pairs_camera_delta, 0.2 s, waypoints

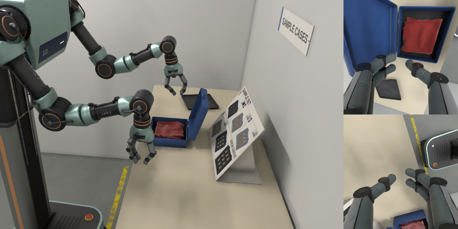R -112 165 1144, -6 88 47, -92 -23 30, 17, tips 0 -18 146, 12 17 147, -12 17 147. L 29 -110 1501, 19 87 46, -98 15 12, 17, tips 0 18 145, 12 -17 147, -12 -17 147. Base. Camera 845, 5 -88 -47

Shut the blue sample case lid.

R: position x=-1 y=-2 z=+1 rotation rx=-0.3 ry=+0.0 rz=-0.1 grip=+1 thumb thumb_x=+0 thumb_y=+0 thumb_z=+0 index index_x=+0 index_y=+0 index_z=+0 middle middle_x=+0 middle_y=+0 middle_z=+0 | L: position x=-1 y=-2 z=+2 rotation rx=-0.3 ry=+0.0 rz=-0.1 grip=-1 thumb thumb_x=+0 thumb_y=+0 thumb_z=+0 index index_x=+0 index_y=+0 index_z=+0 middle middle_x=+0 middle_y=+0 middle_z=+0 | base forward=+8 left=-24 turn_left=-1.1
